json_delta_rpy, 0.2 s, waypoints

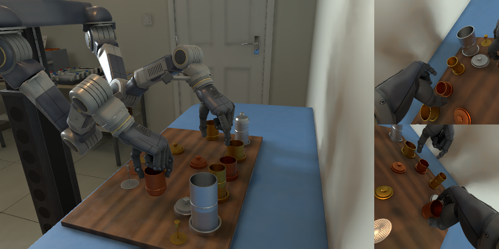R 517 -241 106, 0 0 -100, 94 34 0, 30, tips 15 16 124, 15 78 125, 7 43 68, -10 41 61, -21 40 55. L 628 -80 145, 1 0 -100, -89 46 0, 46, tips 15 -5 125, 15 -89 126, 7 -43 74, -10 -40 66, -21 -39 59. Base. Camera 815 -764 458, -34 87 -36, 94 35 -5

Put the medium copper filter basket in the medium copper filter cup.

{"right": {"position": {"x": 29.9, "y": 38.5, "z": 10.9}, "rotation": {"roll": -0.1, "pitch": -0.1, "yaw": 0.0}, "grip": 0.16, "thumb": {"thumb_x": 0.4, "thumb_y": 5.2, "thumb_z": -0.9}, "index": {"index_x": 0.4, "index_y": -4.2, "index_z": -0.5}, "middle": {"middle_x": 0.0, "middle_y": 0.0, "middle_z": 0.2}, "ring": {"ring_x": -1.0, "ring_y": 1.0, "ring_z": -1.0}, "little": {"little_x": 0.2, "little_y": 0.0, "little_z": -0.1}}, "left": {"position": {"x": -16.1, "y": 48.7, "z": 0.1}, "rotation": {"roll": 0.2, "pitch": 0.5, "yaw": 0.9}, "thumb": {"thumb_x": -0.5, "thumb_y": -0.1, "thumb_z": 0.0}, "index": {"index_x": 0.0, "index_y": -0.2, "index_z": 0.0}, "middle": {"middle_x": 0.0, "middle_y": 0.0, "middle_z": 0.4}, "ring": {"ring_x": 0.0, "ring_y": 0.0, "ring_z": 0.2}, "little": {"little_x": -0.1, "little_y": 0.0, "little_z": -0.7}}, "base": {"forward": 0.0, "left": 0.1, "turn_left": 0.0}}
